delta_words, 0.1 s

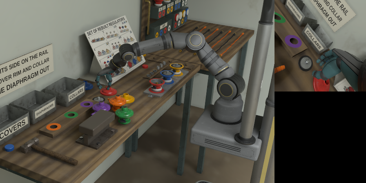R -128 789 1718, 1 100 0, -95 0 32, 26, tips 13 20 105, 20 58 106, 5 59 105. Base. Camera 850, 2 42 91, 100 -4 0

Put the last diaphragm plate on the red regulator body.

R left 24 down 8 near 16 ccw 1 close 1t500500500i500500500m500499500
